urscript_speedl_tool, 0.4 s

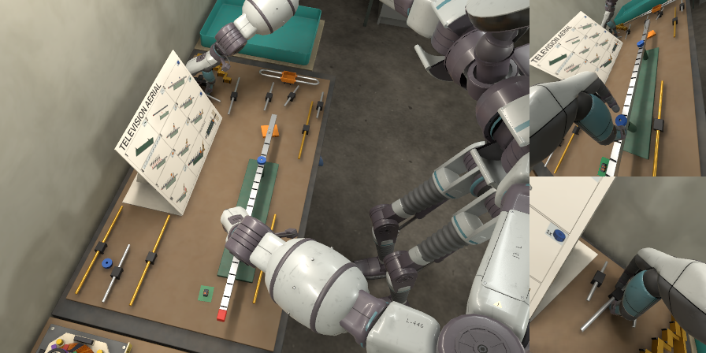R -190 1090 1195, 0 100 -1, -99 0 12, 14, tips 21 33 153, 23 81 154, 9 54 91. L -20 1003 526, 0 100 0, 42 0 -91, 19, tips 21 -30 153, 23 -86 156, 9 -54 93. Base. Camera 1119, 4 80 59, 100 -5 0

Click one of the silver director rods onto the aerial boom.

speedl(in_tool([0.000, 0.000, 0.000, 0.00, 0.00, 0.00]), a=5) # right
rq_move(254) # right
set_thumb([0.005, 0.025, -0.012]) # right
set_index([0.006, -0.024, -0.014]) # right
set_middle([0.000, 0.000, -0.012]) # right
speedl(in_tool([-0.002, 0.002, 0.000, -0.01, 0.01, -0.71]), a=5) # left
rq_move(214) # left
set_thumb([0.000, 0.000, 0.000]) # left
set_index([0.000, 0.000, 0.000]) # left
set_middle([0.000, 0.000, 0.000]) # left
set_base([0.000, 0.000, 0.000])
